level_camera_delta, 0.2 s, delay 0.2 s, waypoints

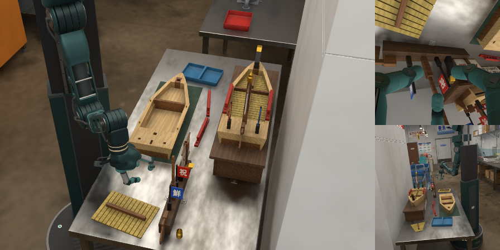R -129 1079 1061, 39 85 35, 34 -49 80, 46, tips 0 -32 153, 27 16 152, -27 16 152. Base. Camera 1294, 2 64 77, 100 -2 0

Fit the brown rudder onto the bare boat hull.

R520520470496485501499t500500500i500500500m500500500 B501500500
